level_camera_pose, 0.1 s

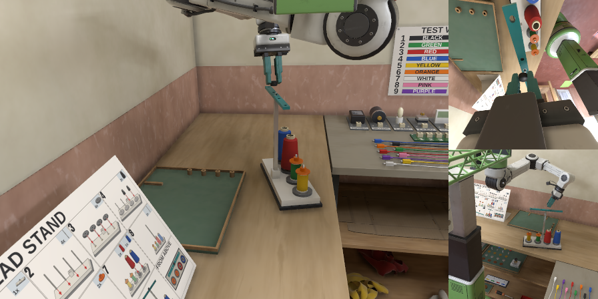R 130 219 1046, 3 92 -39, 100 0 8, 19. Base. Camera 548, -2 38 93, 100 4 0
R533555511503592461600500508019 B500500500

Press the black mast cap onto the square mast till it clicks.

R533556512503592462600500508000
